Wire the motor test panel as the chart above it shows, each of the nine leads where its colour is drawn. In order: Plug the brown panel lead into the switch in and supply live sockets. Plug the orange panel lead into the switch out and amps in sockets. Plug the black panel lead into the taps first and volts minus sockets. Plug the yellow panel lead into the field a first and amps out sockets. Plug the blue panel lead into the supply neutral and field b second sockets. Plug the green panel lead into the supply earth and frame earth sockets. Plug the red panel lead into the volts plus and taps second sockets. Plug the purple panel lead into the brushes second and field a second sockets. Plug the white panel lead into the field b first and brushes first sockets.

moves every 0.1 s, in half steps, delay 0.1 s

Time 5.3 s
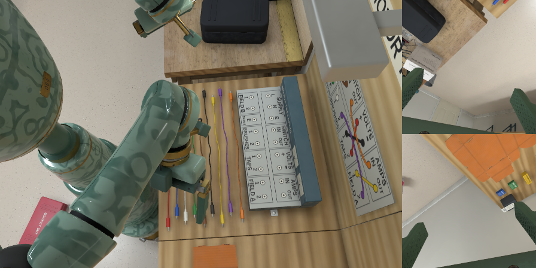C567 R473645275491581442594488468110e442583248 L467640388487582556409512461110e443577420

R514436543487468514500e529422561 L518452552513532515500e496440511
R515440540488470512500e519428559 L519454549514532513500e496448509
R514448535490474510500e514438554 L516458542512528511500e494456509
R510458531490478508500e507452546 L512466535511522508500e494464509
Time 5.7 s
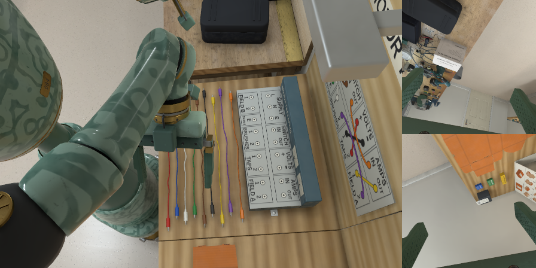C567 R476632284498574433600495492110e447567261 L471630399493574566401504485110e442565423

R508468522493484507500e504464533 L509474526507516507500e495474507
R506478513495490505500e502476523 L507482518505512505500e495482507
R503488507498494502500 L502490509
R500496502 L500496502502502500500
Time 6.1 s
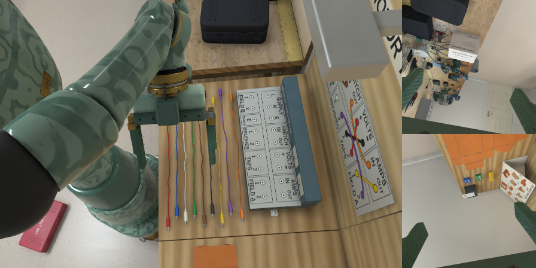C567 R478625289502570429600500503110e448561267 L473625404497571570400500496110e441561425

hold
hold
L500502500
R498506500e499496504 L500506500
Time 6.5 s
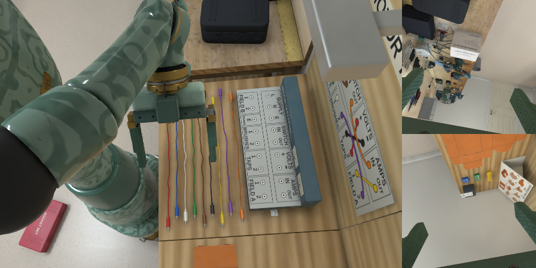C567 R478625289503570429600500504110e448561267 L473625404498571571400500497110e441561424

R500514500e498498508 L498512500e499496494
R500518502e498504508 L498518500e498496489
R498524500e499510506 L498524500e498506491
R498530500e499516506 L498530500e499516494
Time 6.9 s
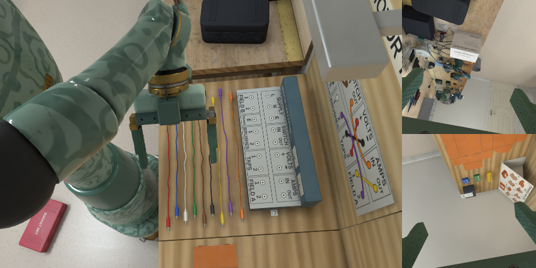C567 R478629289503570429600500504110e448562268 L473629404498571571400500497110e441562423

R500536500e498522508 L500536500e499522494
R500542500e498528508 L500542500e500528492
R498546500e499534506 L500546500e499534494
R498548500e501536506 L498548500e501538494
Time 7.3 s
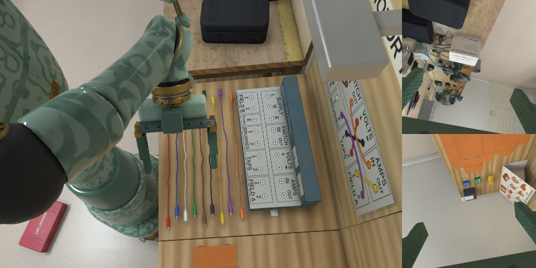C567 R478638289503570429600500504110e448569270 L473638404498571571400500497110e441568421

R498544500e501534506 L498544500e501534496
R500536502e499532504 L498536500e501530496
R500536500e499532504 L498536500e499530496
R498542500e499536504 L498542500e501536496
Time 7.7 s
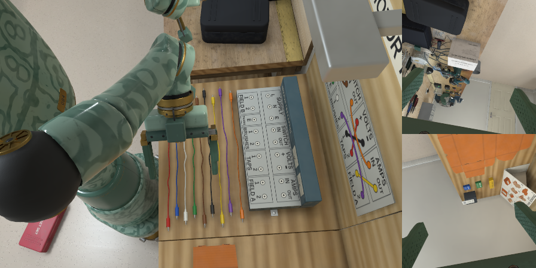C567 R478647289503570429600500504110e448576271 L473647404498571571400500497110e441575420

R498540500e500534502 L500540500e501534496
R500534500e500530502 L500536500e500530498
R500534500e500530502 L500534500e500530498
R498536500e500532502 L498534500e500532498
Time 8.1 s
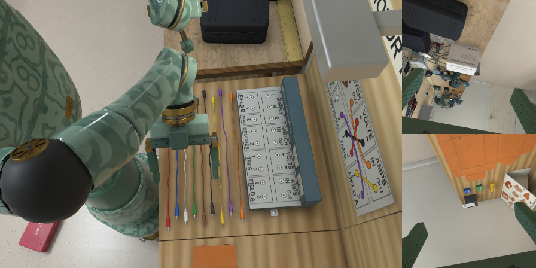C567 R478656289503570429600500504110e448583272 L473656404498571571400500497110e441583419

R498540500e502534502 L498538500e501534496
R500536500e502532502 L498536500e501532496
R500534500e500530502 L500536500e500530498
R498536502e500532502 L498536500e500534498
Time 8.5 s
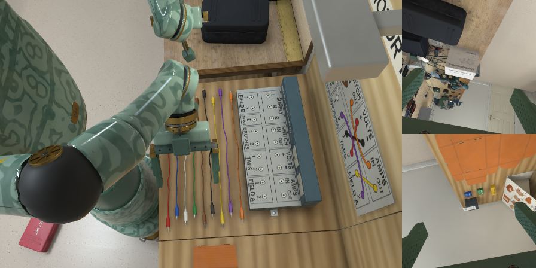C567 R478664289503570429600500504110e448591272 L473664404498571571400500496110e442590419

R498542502e502538502 L498542500e502538498
R500538500e502534502 L500538500e502534498
R500536500e502532502 L500536500e503532496
R498534500e502530502 L498532500e500530498
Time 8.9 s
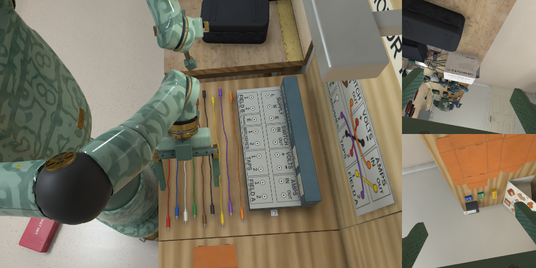C567 R478673289503570429600500504110e448598273 L473673404498571571400500497110e442597418

R498538500e502534502 L498538500e502534498
R500540500e502536502 L498542500e502536498
R500538500e502536502 L500540500e502536498
R498540500500500502500e504538501 L500540500e502536498
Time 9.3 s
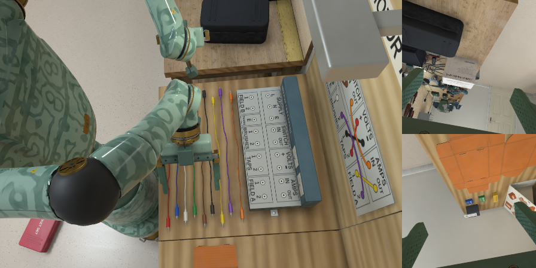C567 R478682289503571429600500504110e449606273 L473682404498571571400500497110e442605418

R498540500e504536501 L500540500e504534499
R500536500e504530503 L498534500e502530498
R500538500e504532503 L498538500e504534499
R498534500e502532500 L498536500e504532499
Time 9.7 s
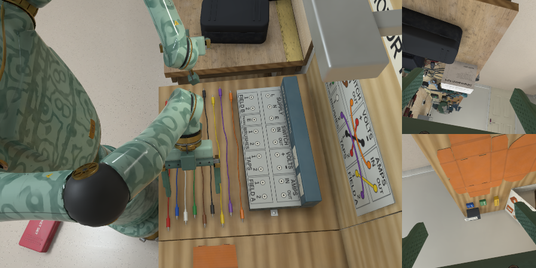C567 R478690289502570429600500504110e450614274 L473690404498571571400500496110e443613417

R500536500e504532501 L500536500e504532499
R498534500e504530501 L500534500e504530499
R498532500e504528501 L500532500e504528499
R498534500e504528501 L498532500e504528499
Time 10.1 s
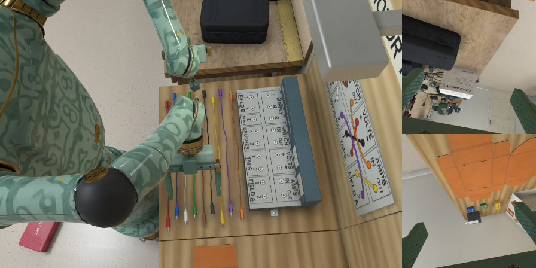C567 R478698289502570429600501504110e450620274 L473698404498571571400500497110e444619417

R500534500e504528503 L498534500e505528497
R500532500e504528501 L500532500e504528499
R500530502e504528501 L500530500e504528499
R498534502e504530501 L498536500e504530499
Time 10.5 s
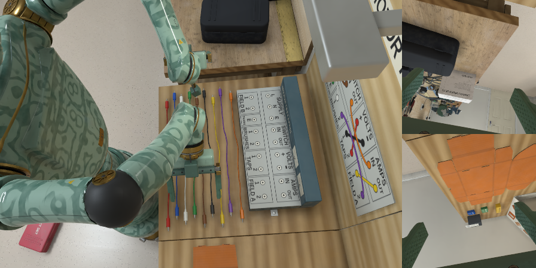C567 R478706289502570429600501504110e451627275 L473706404498571571400500497110e445625417

R498542500e506534501 L498542500e507534497
R500538500e506530501 L500536500e506532499
R500532500e506528503 L500534500e506528499
R498532500e506526501 L498532502e505526497
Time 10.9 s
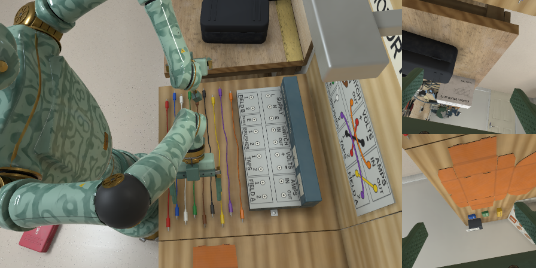C567 R478714289502571429600500504110e453633275 L473714404498571571400500497110e447632416

R498532500e506526503 L498532502e505526497
R498532500e506526503 L498532500e505528497
R500532500e504526503 L500530500e505526497
R500526500e504522503 L500526500e505524497
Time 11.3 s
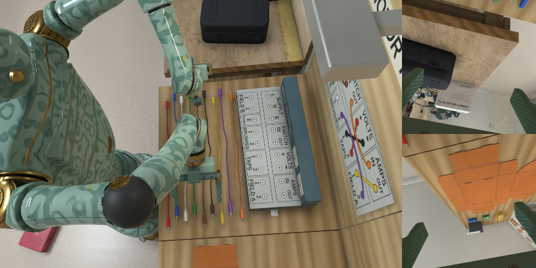C567 R478721289502570429600501504110e454639276 L473721404498571571400500497110e448638416

R498518500e502514502 L498520500e503516496
R498512500e501506504 L496514499e501508494
R498508500e499502504 Le501502494
hold
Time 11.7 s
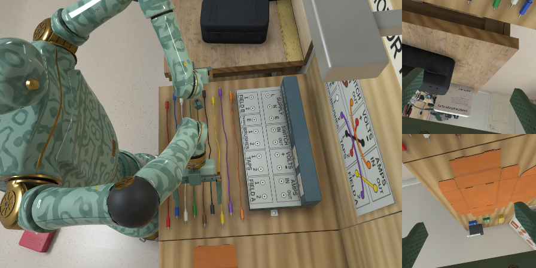C567 R478725289502570429600500504110e454641277 L473725404498571571400500496110e448640415

hold
hold
R498506500 L500506500e499498494
R498518500e500504512 L500520500e501504484
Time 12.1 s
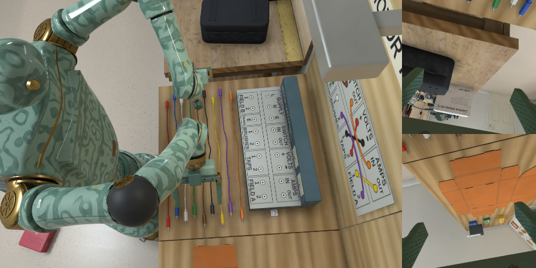C567 R478726289502571429600500504110e454642277 L473726404498571571400500497110e448640414

R500536500e502512521 L500534500e503516482
R502546500e504524521 L500546500500500502500e507526483
R502546500e505528515 L502546500e507528483
R500536500e504522511 L500536500e505524487
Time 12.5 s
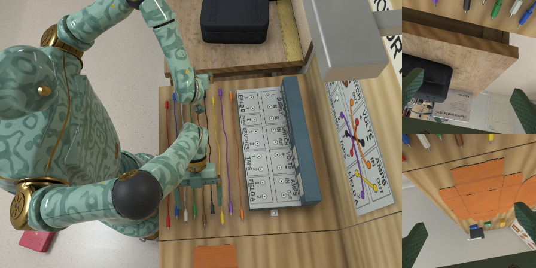C567 R478735289502571429600501504110e455646281 L473735404497571570400499496110e449645410

R496520499e498510510 L496520499500500498500e500510490
R496504501e497498507 Le496498491
Re497496504
hold
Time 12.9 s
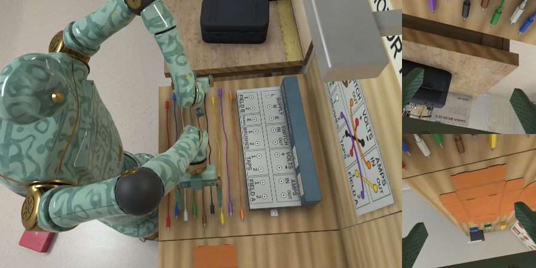C567 R478737289502571429600500504110e455647283 L473737404498571571400500496110e449646408

hold
L500500502
R498506500500500498460 L498504498500500500460
R500520500500500498460e514524490 L500518490500500500460e514524503
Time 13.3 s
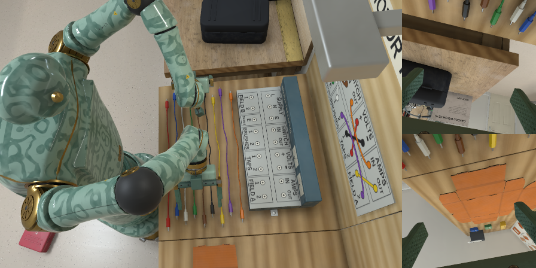C567 R478738289503571429600500504095e455647283 L473738404497571571400500496098e449646408

R502542500500500500460e526552481 L499540482500500500460e527550505
R504568501500498500460e536580474 L501564472500500500460e536576501
R504582501500498500466e534596470 L502576468500500500465e541594500
R502580500e529598475 L501578472e532600504
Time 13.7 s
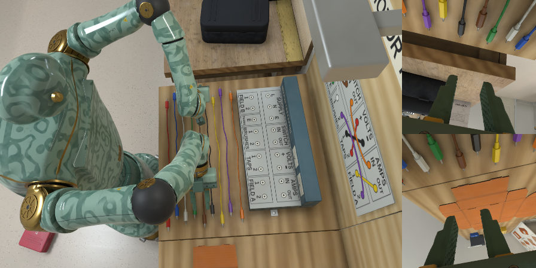C567 R479751289503570429600500504021e462663278 L473750399497571571400500496023e456661409

R500570502e518588479 L499574482e524594511
R500560502e512574482 L499566494e515578509
R500548500e507560485 L500554500e507556503
R498530500e502540488 L498536500e504538503
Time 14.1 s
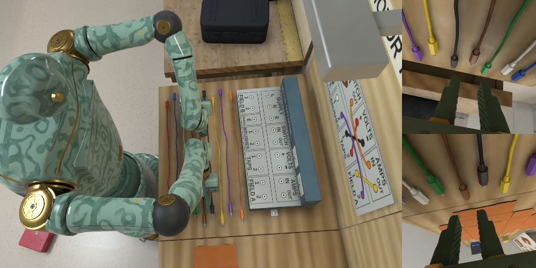C567 R479765289503570429600500504021e465680274 L474765396497570571400500496023e460678410

R498514500e500522490 L498520500e501526504
L498508500
hold
L498500500
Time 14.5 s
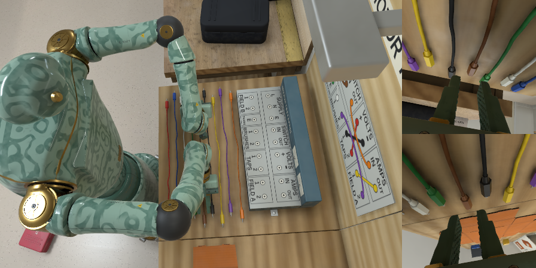C567 R479767289503570429600500505021e465683273 L473768396498571571400500496023e460682410

R498500500
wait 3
R498498500
hold
hold
R499510494 L498510508500498500500
R500522488 L497520516
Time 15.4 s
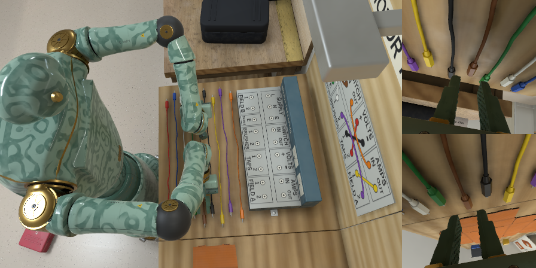C567 R479768289503570429600500505021e465684273 L473769397497571571400500496023e460682411

R501530482 L496528522e499532524
R500530480502500500500 L495532524500498500500e496542532
R501522486 L497526518e495534524
R500512492 L498514510
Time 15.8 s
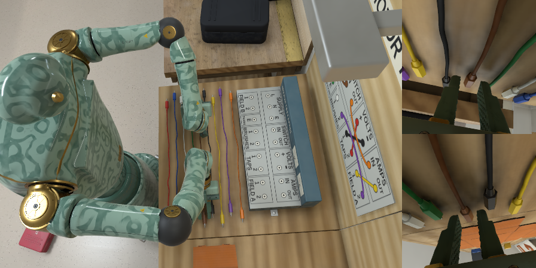C567 R479774285503571430600500505021e464689270 L473775401496571571400500495023e459689416

R499506496
L500500502
hold
R500500502500500498479 L500500500500500500477
hold
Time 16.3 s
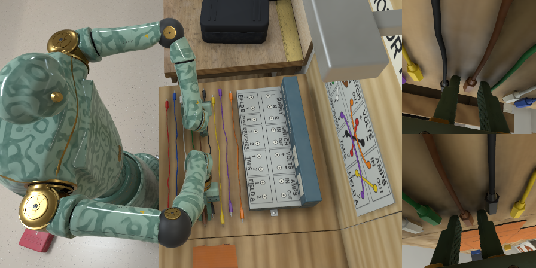C567 R479775284503571430600500505021e464689270 L472776402496571571400500495023e459690416

R498500500
hold
hold
hold
R499488504504504499500 L498488498496498497500
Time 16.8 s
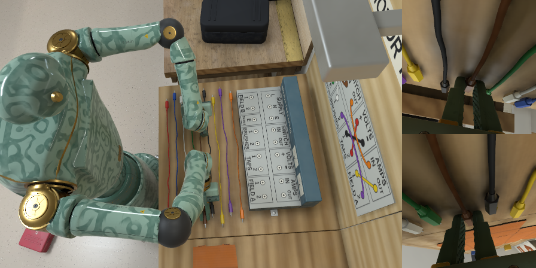C567 R479775285504571430600499505012e464689270 L472776402496571571400500495012e459690416

R500474508509506496500 L499474494491496494500
R501454515516510491500 L501454486486492489500
R502440521521514488500 L503438482480486486500
R508434530525516485500 L509434483476484485500
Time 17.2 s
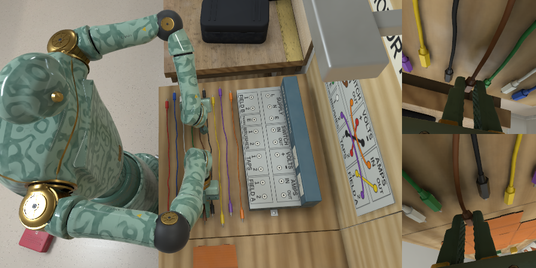C567 R480766288504578438600493497012e463681265 L473767399498578563401506488012e458682421

R517438538527518485500 L516438489475484483500
R530444546527518485500 L527444495475482481500
R539450552528518483500 L537452499473482481500
R542452555528520483500 L542454502473482481500
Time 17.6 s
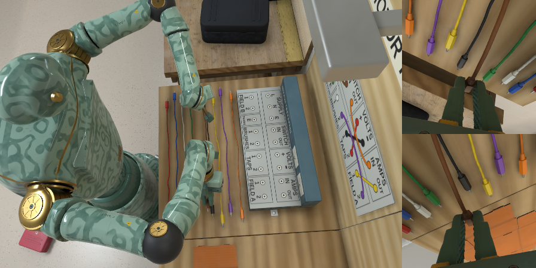C567 R486753298507589455597483481012e461673261 L479755398502589546405516473012e454673432

R544452557530520483500 L544454504473482481500
R544454557530518483500 L546454507473482481500
R546454558528518481500 L546456505473482481500
R546460558528518481500 L546458505471482480500
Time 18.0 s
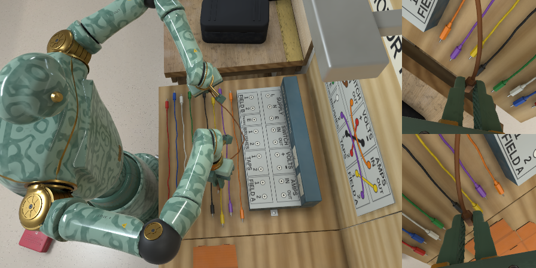C567 R496743310514596474590477463012e461669261 L489745399510595528413522456012e448671442

R545470560530518483500 L548462505471482480500
R545486562530518483500 L550476506473482481500
R547498564530518481500 L552488504473484481500
R548504566530518481500 L554498504472484478500
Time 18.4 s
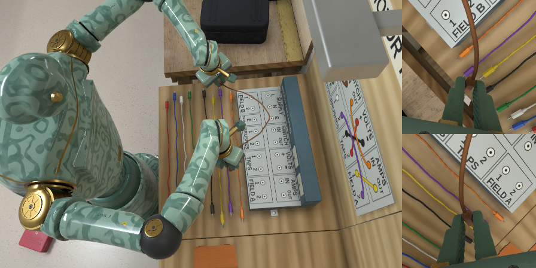C567 R506739324524597493580476445012e462672264 L500739400522597510424523440012e444673450

R546506566530518481500 L556504505472482478500
R547508564528518481500 L556506505471482480500
R547506564528518481500 L556506505473482481500
R547506564530518481500 L558506507474482479500
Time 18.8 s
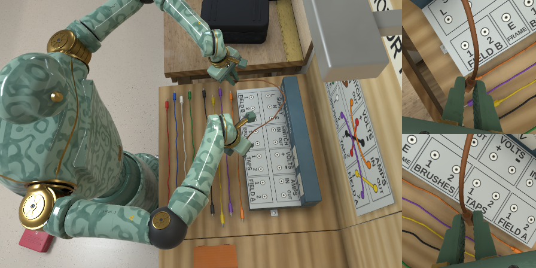C567 R517740338537593509568479430012e464677270 L513741401536593494436520425012e441680454

R549506564530518481500 L558506505472482478500
R547508562528516483500 L556508505471482480500
R548510558528516483500 L555510502473484481500
R548518548525516485500 L554516496477486483500
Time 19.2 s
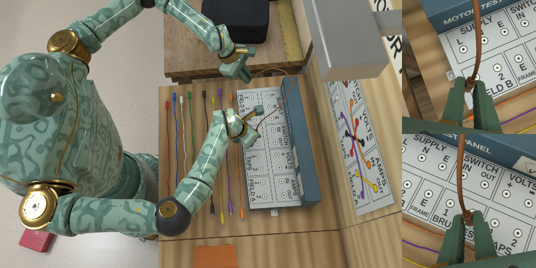C567 R528742352550584522556488418012e465684277 L526743402551584481450512414012e440687455

R546526537521514486500 L551524489481486484500
R545534529519512487500 L548532483482488486500
R544536523519510487500 L547536480484490489500
R539534518514508489500 L541534479486492489500
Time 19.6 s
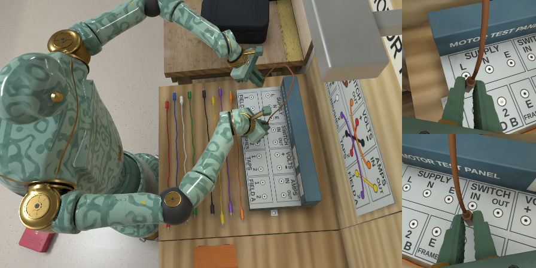C567 R538748358560575529547497412012e465693284 L537749400561576476459504409012e443694451

R532528514512508492500 L534528482487492491500
R520518510507504495500 L520518490491494494500
R509510506505502497500 L509510494
R502504502
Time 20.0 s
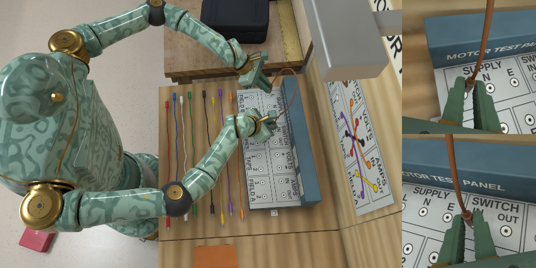C567 R544752361564570531544500410012e464698288 L542753398565571474463500407012e445699447

hold
hold
hold
hold
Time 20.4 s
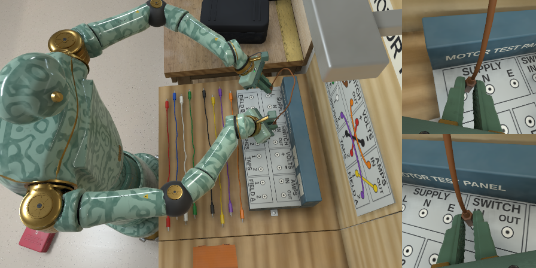C567 R544753361564570532544501410012e464699289 L542754397565571474463500407012e445699447

hold
L498498498
hold
hold
L498498500
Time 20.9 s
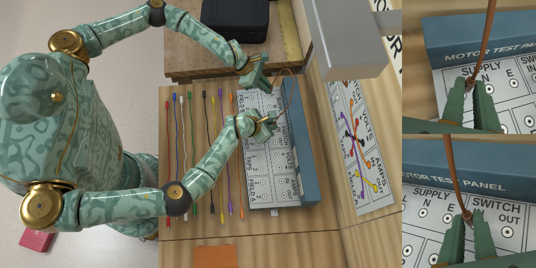C567 R544753361564570531544500410012e464699289 L542754397565571474463500407012e446699447

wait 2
R500502498 L498502502
R500504498 L497506504
R503506496498500500500 L495512505
R503508496 L495514505
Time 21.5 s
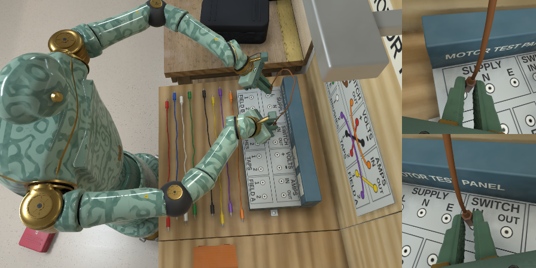C567 R544754360564570531544500410012e464699289 L542755398565571474463500407012e445700448

R500512498 L497514504
R500514500 L498516502
R500518500 L498518500
R498522500 L498522500
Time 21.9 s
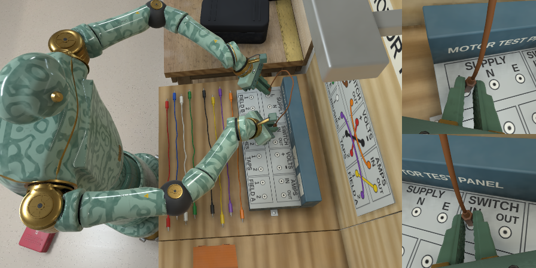C567 R545757360564570531544500410012e464701290 L541758398565571474463500407012e445702447

R498526498 L498526500500500502500
R498530498497500504500 L498530500
R498530498 L498530500501500504500
R498532498 L498532500e505502493
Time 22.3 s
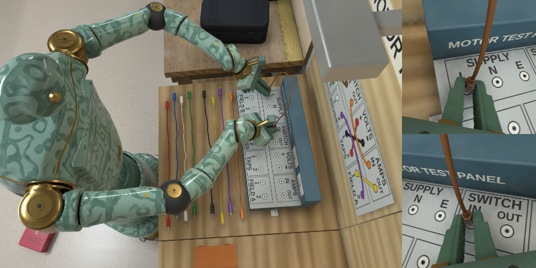C567 R544759360565570531544499410012e463703291 L541761398566570474463500407012e445704447

L498528500
hold
hold
R499512496 L498512500
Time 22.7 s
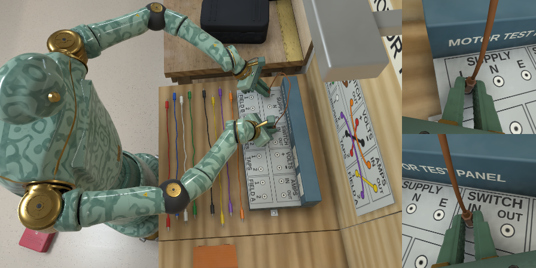C567 R544760360565569531544499410012e463704291 L541762398566570474463500407012e445703447

R501502496 L498502500
R501500496e502488502 L498500500
R499500496500500502514 L498500500502500502514
hold
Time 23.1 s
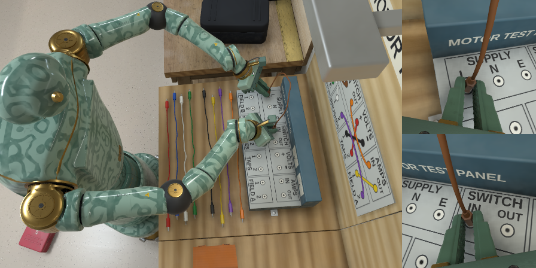C567 R544760360563571531544500410012e463702291 L541762398565571474463500407012e445702447

R498500498498502502500
hold
R498496500 L498496502
R493490495 L491490502502500502500
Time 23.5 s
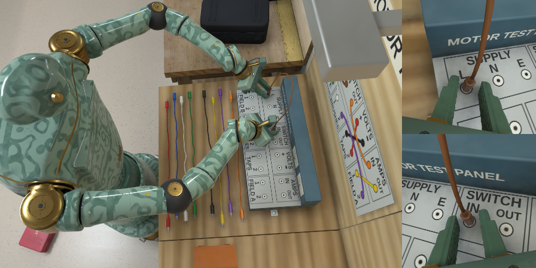C567 R544760360563571530544499410026e463702291 L541762398565572474463500407026e445702447

R483482491498498502500 L483480505502502502500
R466466485493496503500 L467466512506504503500
R453450479489492504500 L453450520511506504500
R441438470484488507500 L440438525517510507500
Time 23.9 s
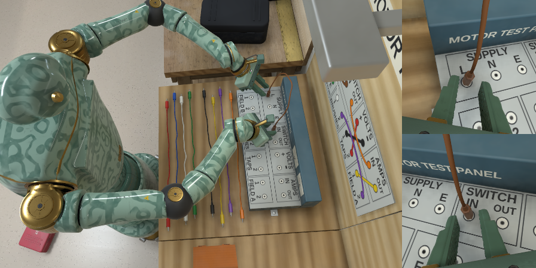C567 R539755358562573529546497411026e465696283 L536756400563574475461502408026e442697453

R435434467478486510500e503432454 L432432526520514510500
R436440463473484511500e499430461 L432440524526518513500
R439454458471482513500 L439454519528520516500
R452478452469480514500 L452478507530520516500
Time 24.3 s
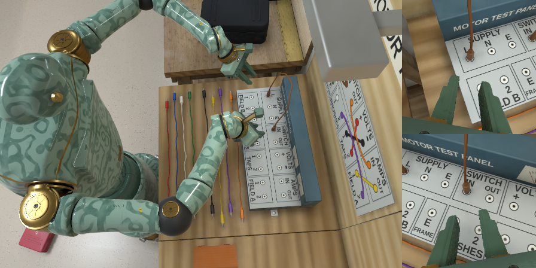C567 R526741350554581522555486418026e465683273 L522743406554582482450514414026e436687460

R464496446469480514500 L462496499530520516500
R470510445469480514500 L469510492530520516500
R473516442469480514500 L473516491532518514500
R473518442469480512500 L473518491532518514500e526480470
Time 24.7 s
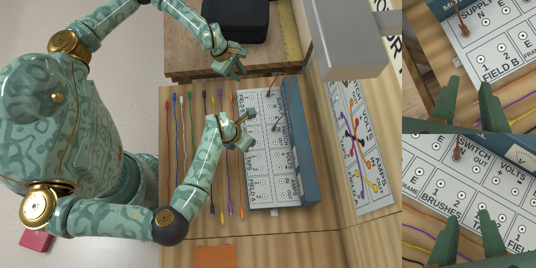C567 R518741339543590510569475432026e464678269 L514742405543590493436525427026e439683457

R473516442467480512500 L474516489530520516500
R472516444467480514500 L472514488530520516500
R475516442469482514500 L473516491532520514500
R475514442469482512500 L473516491530518514500
